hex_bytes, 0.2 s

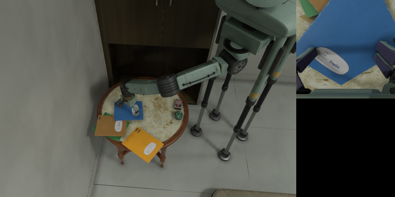R -123 1403 1005, -1 100 -1, -77 -1 63, 120. Base. Camera 1933, 0 79 62, 100 0 0

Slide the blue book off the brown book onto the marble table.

61B78482680D7F893700E800800800
